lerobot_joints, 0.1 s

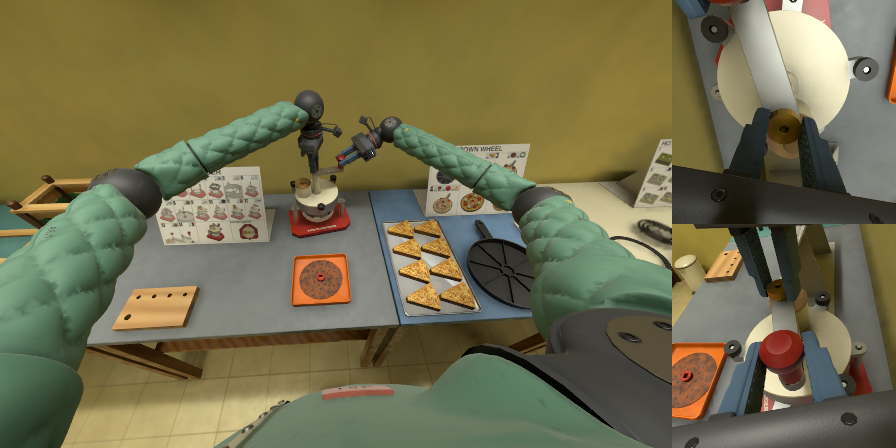R joints 58 49 -57 86 -51 68 -73, 849 -217 278, -6 90 -42, 100 7 0, 31. L joints 78 13 -77 81 -104 97 129, 843 -116 268, 0 0 -100, -89 45 0, 26. Torso joints 782. Base. Head -14 47. Camera 144 -24 739, 65 -16 -74, -24 -97 0
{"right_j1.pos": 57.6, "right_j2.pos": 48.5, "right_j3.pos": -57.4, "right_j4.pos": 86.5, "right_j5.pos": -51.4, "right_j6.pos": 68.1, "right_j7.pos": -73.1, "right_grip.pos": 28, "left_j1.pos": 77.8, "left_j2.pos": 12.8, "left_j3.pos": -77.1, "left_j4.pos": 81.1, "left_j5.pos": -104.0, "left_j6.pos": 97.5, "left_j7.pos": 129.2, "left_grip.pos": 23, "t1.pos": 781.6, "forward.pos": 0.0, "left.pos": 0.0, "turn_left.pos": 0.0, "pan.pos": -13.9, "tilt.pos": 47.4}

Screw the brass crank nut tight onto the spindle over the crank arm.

{"right_j1.pos": 57.6, "right_j2.pos": 48.6, "right_j3.pos": -57.3, "right_j4.pos": 86.5, "right_j5.pos": -51.4, "right_j6.pos": 68.2, "right_j7.pos": -73.1, "right_grip.pos": 27, "left_j1.pos": 79.0, "left_j2.pos": 13.1, "left_j3.pos": -78.9, "left_j4.pos": 81.2, "left_j5.pos": -102.4, "left_j6.pos": 96.3, "left_j7.pos": 102.2, "left_grip.pos": 0, "t1.pos": 781.6, "forward.pos": 0.0, "left.pos": 0.0, "turn_left.pos": 0.0, "pan.pos": -13.9, "tilt.pos": 47.4}
